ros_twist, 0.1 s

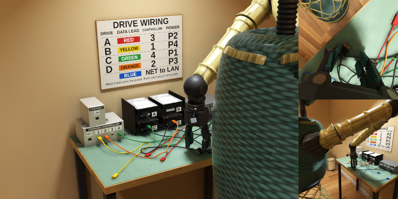R 495 -107 39, 5 -9 -100, 89 45 0, 55. Base. Camera -494 692 619, 82 -49 -30, -52 -85 -3

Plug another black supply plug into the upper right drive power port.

twist: {linear: {x: -0.018, y: -0.024, z: -0.012}, angular: {x: -0.25, y: -0.10, z: -0.09}}
gripper: {position: 0.047}
cmd_vel: {linear: {x: 0.000, y: 0.000}, angular: {z: 0.00}}
